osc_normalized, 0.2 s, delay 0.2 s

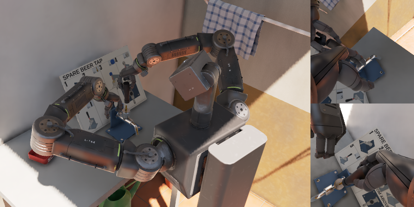R 503 -29 248, 0 -1 -100, 80 61 0, 19, tips 13 23 104, 21 56 106, 4 55 105, -9 36 47, -19 35 43. L 441 84 204, 0 0 -100, -19 98 0, 48, tips 13 -9 105, 20 -69 106, 5 -69 105, -8 -34 55, -17 -32 49. Base. Camera -521 727 1130, 59 -54 -60, -63 -77 6

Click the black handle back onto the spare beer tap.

[-0.004, 0.003, -0.004, 0.000, 0.000, 0.000, 0.89, 0.000, 0.000, 0.000, 0.000, 0.000, 0.000, 0.000, 0.000, 0.000, 0.000, 0.000, 0.000, 0.000, 0.000, 0.000, -0.004, 0.003, 0.002, 0.000, 0.000, 0.000, -0.18, 0.000, 0.000, 0.000, 0.000, 0.000, 0.000, 0.000, 0.000, 0.000, 0.000, 0.000, 0.000, 0.000, 0.000, 0.000, 0.000, 0.000, 0.000]
